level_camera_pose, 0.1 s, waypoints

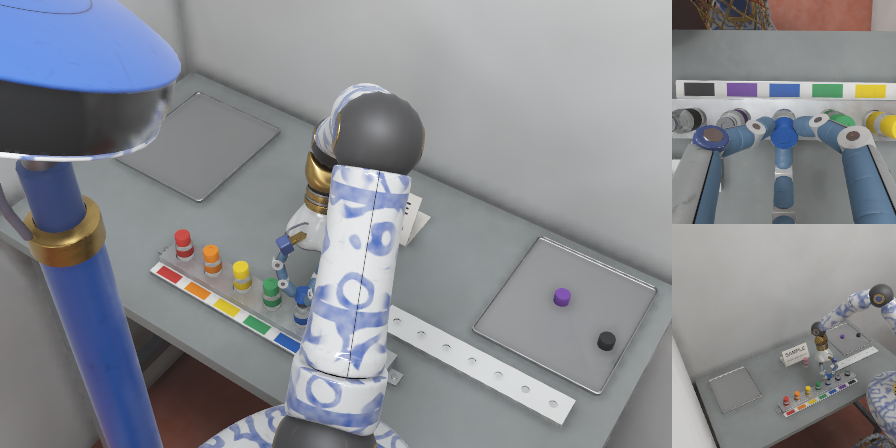R -53 1047 863, -20 93 -31, -46 19 87, 19, tips 0 -18 146, 16 9 146, -15 8 146. Base. Camera 1134, 0 72 69, 100 0 0
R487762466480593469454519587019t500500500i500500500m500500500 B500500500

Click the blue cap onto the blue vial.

R487763466477591465453521586004t500512495i485491492m515491492
